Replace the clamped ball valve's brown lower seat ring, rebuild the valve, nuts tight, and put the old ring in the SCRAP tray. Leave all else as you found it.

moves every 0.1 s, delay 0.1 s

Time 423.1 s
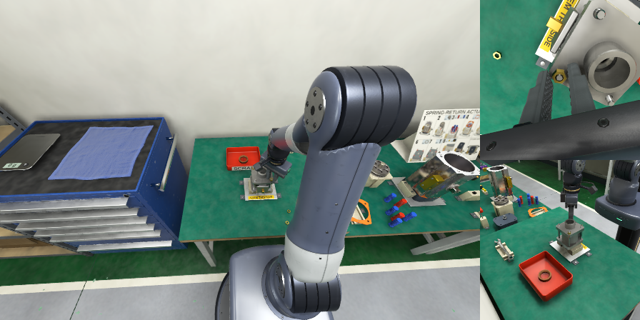C550 R534656354500600500423500564019e537532299 E497550

R501500499
hold
hold
R500499500500504500500
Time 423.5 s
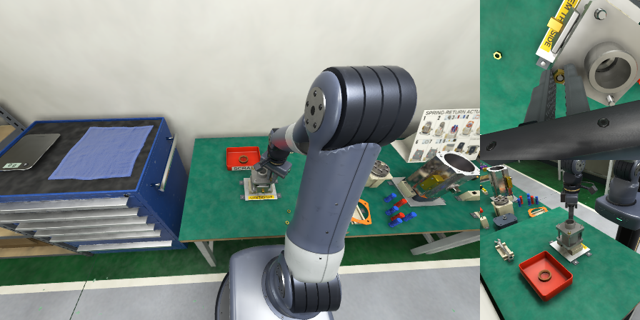C551 R531658352500600500424500565013e534534297 E497550

R500499500500524500497
R500499500500544501497
R500499500500553501497
R500499500500556500506
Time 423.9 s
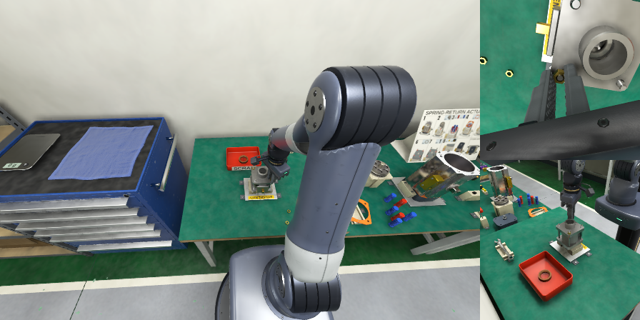C550 R534656354499600500458500591013e538532299 E497550

R500499500500556500500
R500499500500555500500
R500500500500556500500
R500500500500556500500
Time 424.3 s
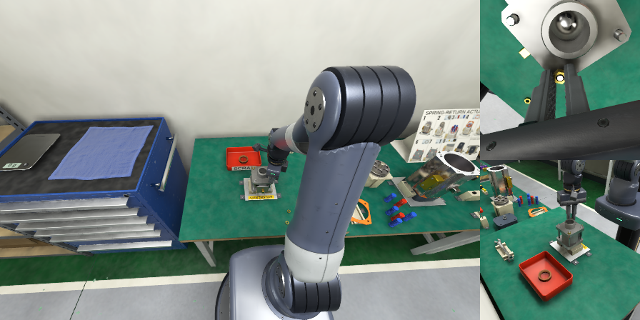C550 R534656354500600500539500592012e537532299 E497550

R500499499501555501500
R500499499501555501500
R500499499500555501500
R500499499499555501500
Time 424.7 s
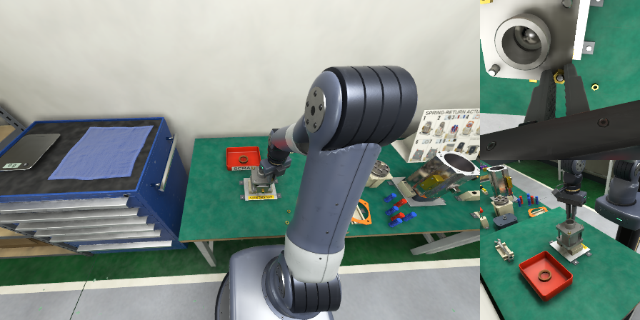C550 R534656354500600501594500533012e537532299 E497550

R500499499500556501500
R500499499500556500500
R500500499500556500500
R500500499500555501500
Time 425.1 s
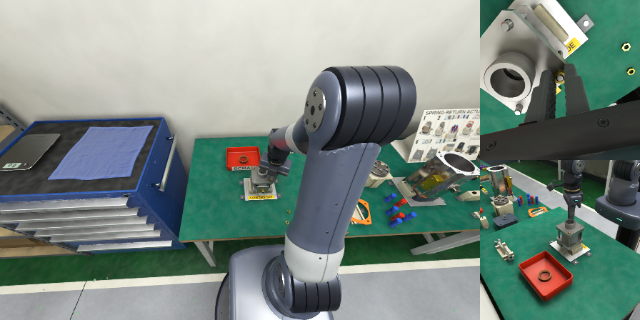C550 R534656354500600500587500451012e537532299 E497550

R500500499500555501500
R500500499500555501500
R500500500500555501500
R499500500500555501500
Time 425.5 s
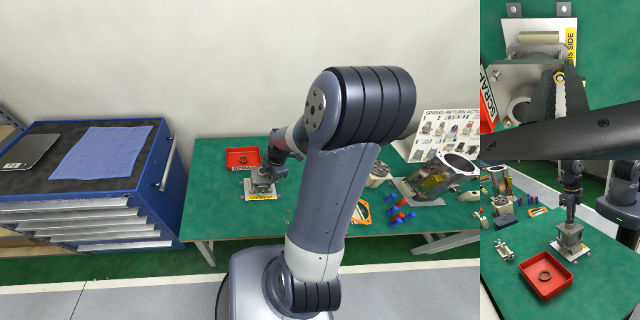C550 R534656354500600500523500403012e537532299 E497550

R499499500500555500500
R499499500500556500500
R500499500501556501500
R500499500501554501500
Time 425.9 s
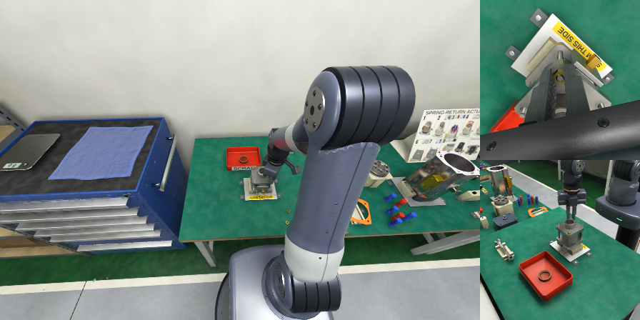C550 R534656354500600500443500418012e537532299 E497550

R500499500500548501500
R500499500500540500500
R500499500500523500500
R500499500500508500500
